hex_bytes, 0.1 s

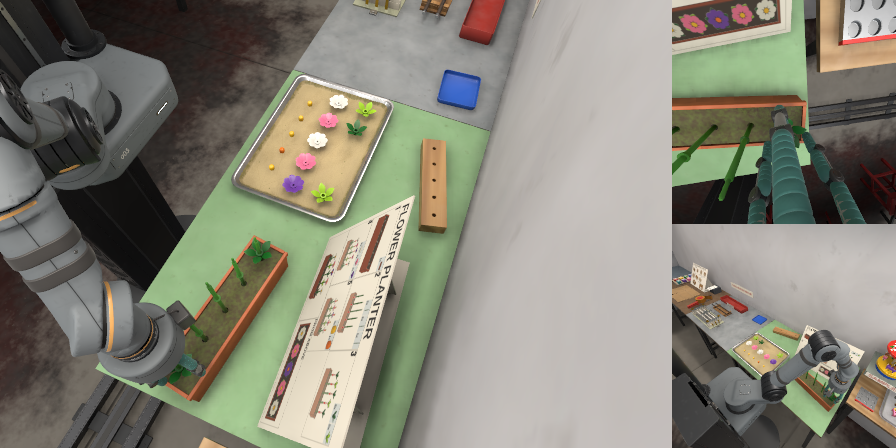R -252 765 132, 0 100 0, 23 0 -97, 60. Base. Camera 871, 3 88 48, 100 -3 0

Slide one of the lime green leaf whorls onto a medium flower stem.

8018007AA80080080087D800800800
